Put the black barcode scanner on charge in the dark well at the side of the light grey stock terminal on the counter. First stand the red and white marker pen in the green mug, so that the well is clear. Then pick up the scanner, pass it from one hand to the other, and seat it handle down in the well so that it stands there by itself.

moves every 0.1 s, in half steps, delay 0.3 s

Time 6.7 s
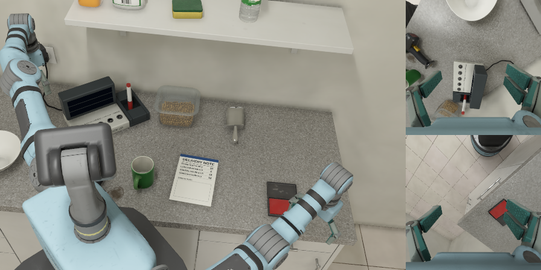C548 R595753392500600500434500575120e552714354 L377738509500600500434500575120e394682451

hold
L499504496498498501500
L494524479493494500500
L489558456482486499500
L495592434471480502500
L513620420466478508500e462574483
L544630425471480512500e467598482
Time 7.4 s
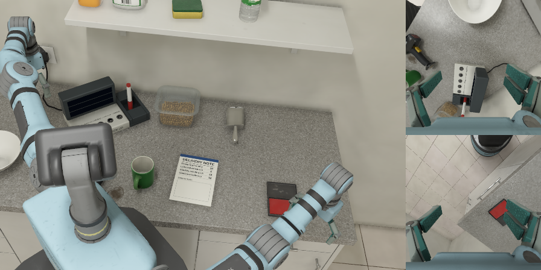C548 R595753392500600500434500575120e552714354 L377741506500600496432503573120e392683450

L585624449484486515500e488616484
L623600481500492517500
L651570512518494514500
L670532538533490508500
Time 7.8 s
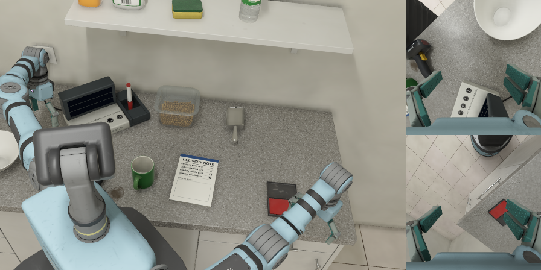C548 R594752392500600500434500575120e552714354 L382767491496597475421512560120e385698447

L659500546542488499500
L630480540539488496500
L586476528530490493500
L539486516
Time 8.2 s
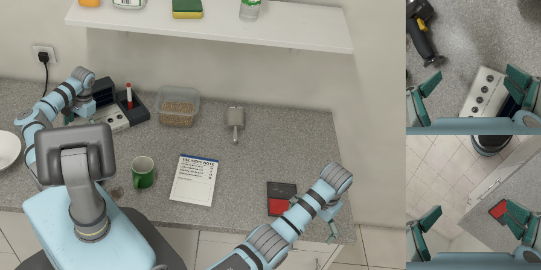C548 R595753392500600500434500575120e552714354 L414779495487599489416495555120e394722446

L506498505504498495500
hold
L497502500
hold
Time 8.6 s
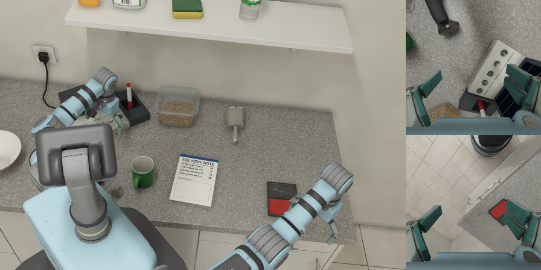C548 R595753392500600500434500575120e552714355 L430775500489599506413487548120e404729447

hold
L507496510508492501460
L514494522517480502460
L523490530527472502460
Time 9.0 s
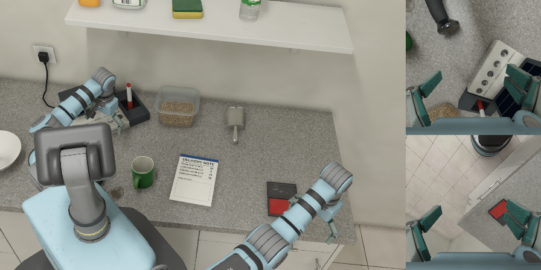C548 R595753392500600500434500575120e552714355 L430775500490599506413488548120e403729447

L526488538534468502460
L528486541538466501465
L532486543540464500500
L532486543542466499500
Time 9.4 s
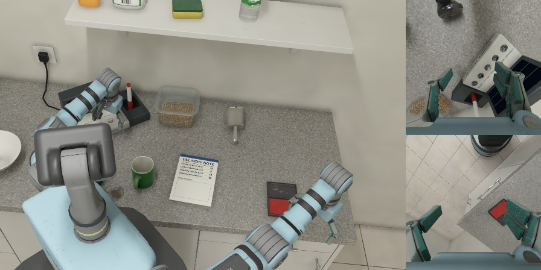C548 R595752392500600500434500575120e552714354 L433774505487597519407481531075e406731447

L533484545544468499500
L533482548545470497500
L533484548546470495500
L533482548548472494500
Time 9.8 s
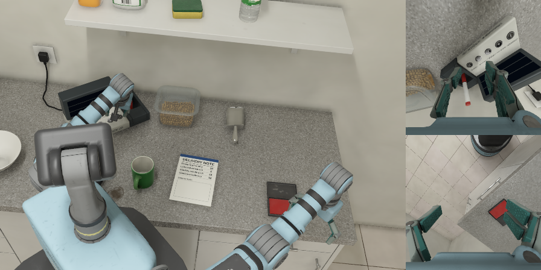C548 R595753392500600500434500575120e552714355 L440771515479589541403477500050e415737446

L533482545550476493500
L534482542547482493500
L530484537542486493500
L523488528534492495500
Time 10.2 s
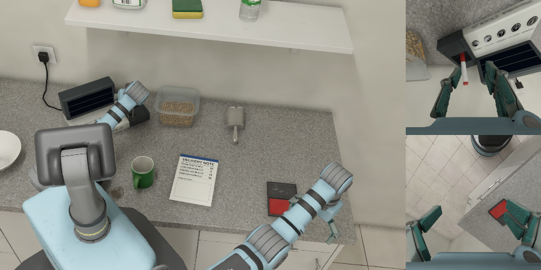C548 R595753392500600500434500575120e552714355 L447767525471573562405485473050e427742444

L516492518523496498500
L507494510513498498500
L502498503
hold
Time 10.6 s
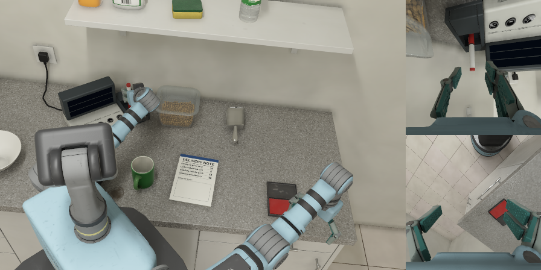C548 R595753392500600500434500575120e552714355 L452764532467556576408498461050e436744442

hold
L492510519
L483522540501502502500
L477530552
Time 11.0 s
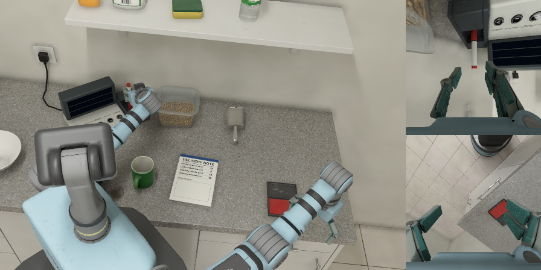C548 R595753392500600500434500575120e552714354 L453764533466553578408500460050e437745441

L478530554
L479526546
L484522535
L490516523
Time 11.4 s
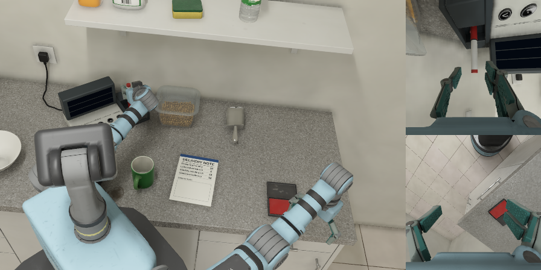C548 R595753392500600500434500575120e552714354 L449769542466553578408499461050e438741444

L496508511
L500502503
hold
hold
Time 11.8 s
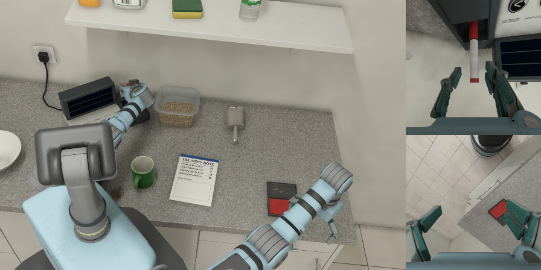C548 R595753392500600500434500575120e552714354 L446773549467552578408499461050e443733449

L498500501499500498460
L498500501500500500460
L500500500500500500461
hold
hold
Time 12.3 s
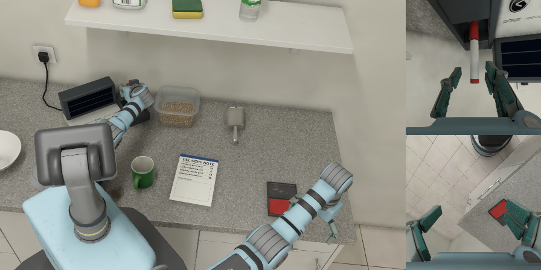C548 R595753392500600500434500575120e552714354 L446773549467553578408500461047e443732449

hold
hold
hold
L500474500
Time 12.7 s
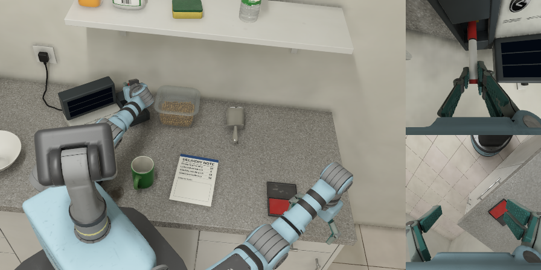C548 R595753392500600500434500575120e552714354 L446774549467553578408500461015e443732449

L499450498
L498436491496502501500
L502432479487508502500
L506446461475516504500
L512464446467526502500
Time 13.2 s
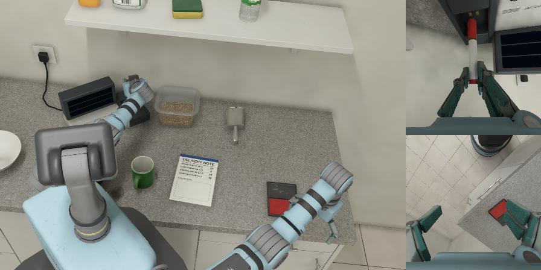C548 R595753392500600500434500575120e552714355 L446767549467554578408500462015e441733449

L517476435462536503500
L517482432460542503500
L517484432460546503500
L518484434464548502500
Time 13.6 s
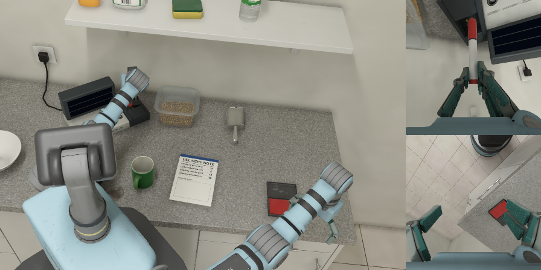C548 R595753392500600500434500575120e552714355 L448756539478566571403493476015e433735449

L518484437467550500500
L515486436470552497500
L515488439474552495500
L515490439476554495500
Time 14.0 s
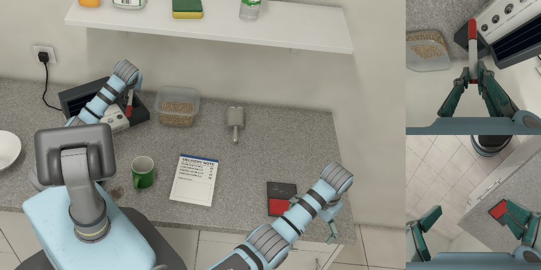C548 R595753392500600500434500575120e552714354 L452752525498582557401489512015e422733450

L513490440478556494500
L514490442481556492500
L514492442484556489500
L513494440486556488500
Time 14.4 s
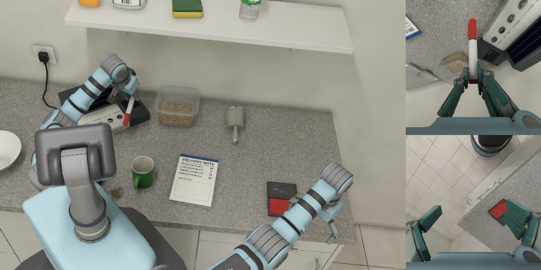C548 R595753392500600500434500575120e552714354 L456750512518590540413496550015e410727451

L513494443488556487500
L513494443491558484500
L511494444492556483500
L512496446491554482500
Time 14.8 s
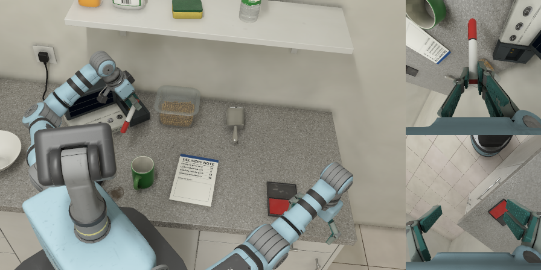C548 R595753392500600500434500575120e552714354 L459749500537591520440507580015e399720450

L512498446494554479500
L512498446496554478500
L511498447498554477500
L511500447498552474500
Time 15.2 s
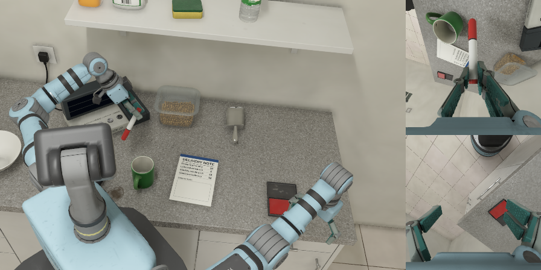C548 R595753392500600500434500575120e552714354 L462748489551586497478516596015e392714448

L511500447500550473500
L509500448500550473500
L509502448498550471500
L510502450500546470500
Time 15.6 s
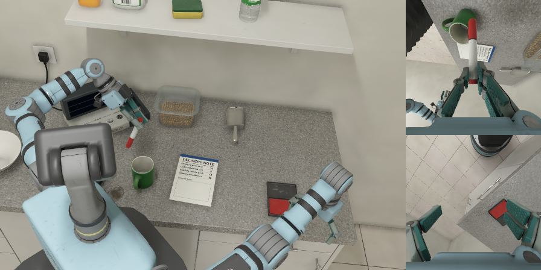C548 R595753392500600500434500575120e552714354 L464748478561576476518517597015e390713447

L511502452500544470500
L509502458500538473500
L506502468499528478500
L503502478499518486500
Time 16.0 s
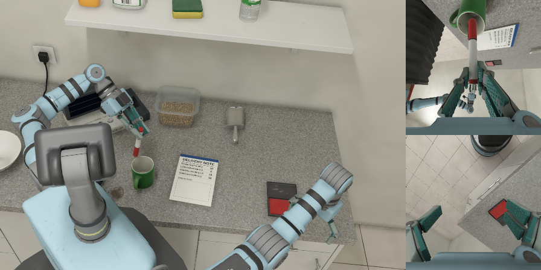C548 R595753392500600500434500575120e552714354 L466748467563563455552509585015e392719447

L502500489500510493500
hold
hold
L500524500
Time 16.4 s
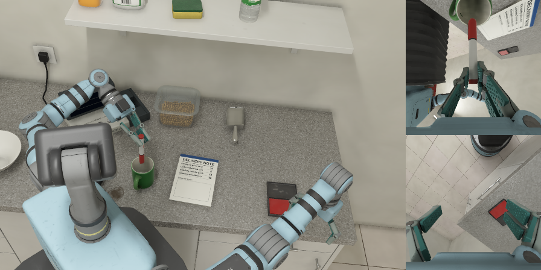C548 R595753392500600500434500575120e552714354 L468749461562553443568500574015e396725446

L501548502
L502568503
L501578504
L500574503
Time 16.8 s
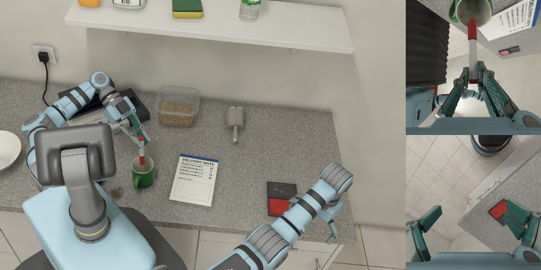C548 R595753392500600500434500575120e552714354 L468752461562553442568500573015e398727446

L501564502
L501550502
L501536502
L500524500
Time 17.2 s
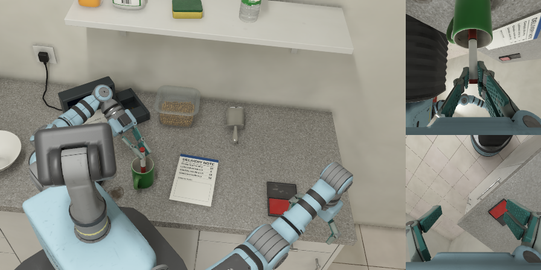C548 R595753392500600500434500575120e552714354 L468768462562552441568501573015e403735443

L500514500
L500508500
hold
hold
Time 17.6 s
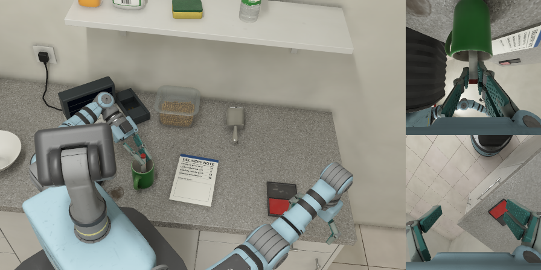C548 R595753392500600500434500575120e552714354 L468775462562553442568500573015e406739442

L500500500
hold
hold
hold
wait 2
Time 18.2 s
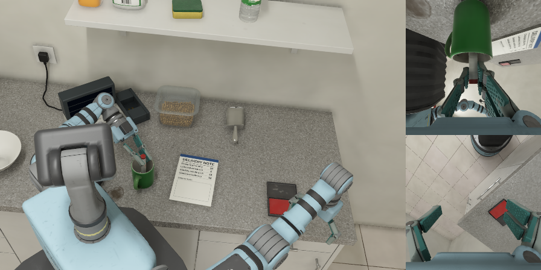C548 R595753392500600500434500575120e552714354 L468775462562553442568500573015e406739442

hold
hold
L500500500500500500519
hold
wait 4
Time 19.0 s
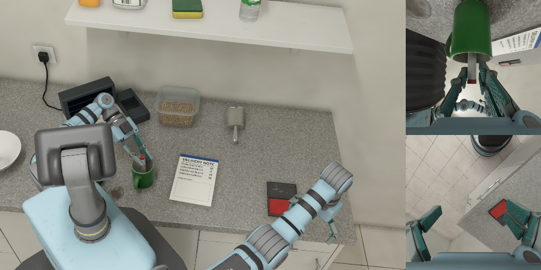C548 R595753392500600500434500575120e552714354 L468775462562553442568500573031e406739442

hold
hold
hold
hold
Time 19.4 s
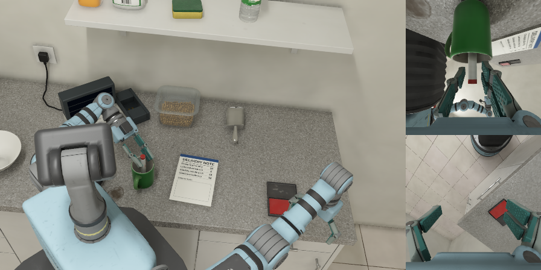C548 R595753392500600500434500575120e552714355 L468775462562553442568500573034e406739442

hold
hold
L489474508500500500540
L476448521502500499540
L467442530505502504539
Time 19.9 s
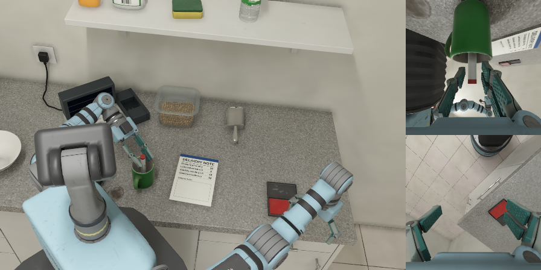C548 R595753392500600500434500575120e552714354 L468775462562553442568500573034e406739442

L463450530510506510500
L460480530520512520500
L459514526527518530500
L456530525534522535500
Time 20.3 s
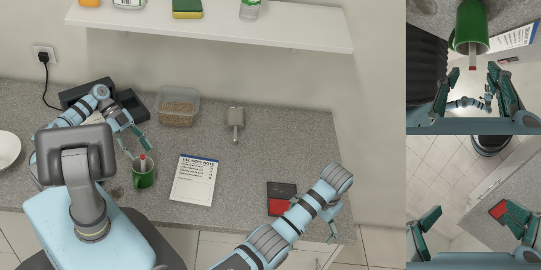C548 R595753392500600500434500575120e552714354 L464767466561555443568500573069e403734445

L454534525538524534500
L450534523541526534500
L450530520540528533500
L451524514537532530500
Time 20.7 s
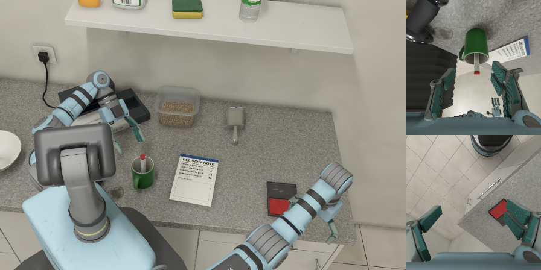C548 R595753392500600500434500575120e552714354 L455767472543575449576501565075e404730448

L453520510538534527500
L458518504538534524500
L460516497537536522500
L467512490534540519500
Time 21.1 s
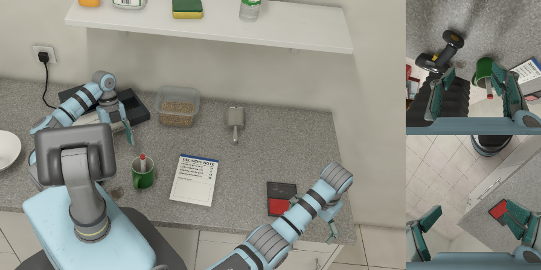C548 R595753392500600500434500575120e552714355 L444774477514594467588504548075e402730447

L472510483533542518500
L478510471531544514500
L487508462527544510500
L495506454523542508500
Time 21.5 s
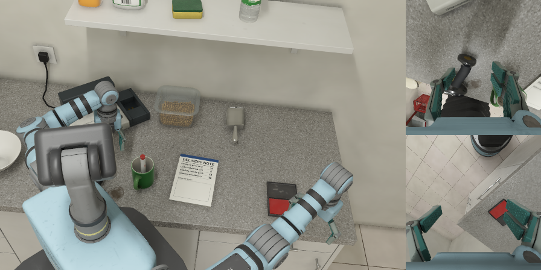C548 R595753392500600500434500575120e552714355 L436777476492600494597509524075e393728443

L500506450518538504500
L503504458510530500500
L505504466504522499500
L505502484
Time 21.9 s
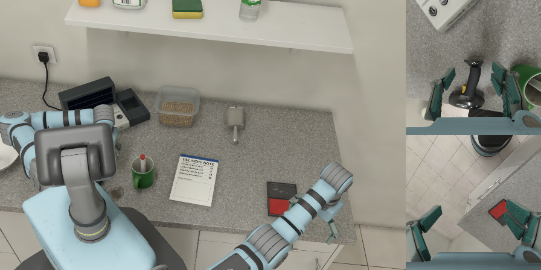C548 R595753392500600500434500575120e552714355 L433779469486597521599515495075e383719440

R500500500 L502502496
hold
L498500501500500500500
hold
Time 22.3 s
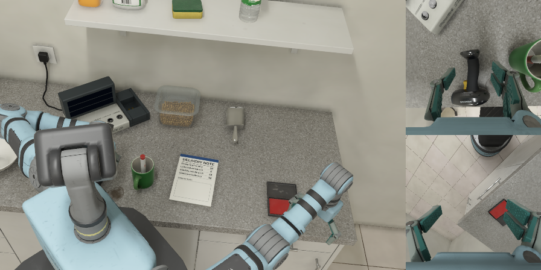C548 R595753392500600500434500575120e552714354 L434780462490595530596517480075e381713441

hold
L495520494
L490540490
L486554485
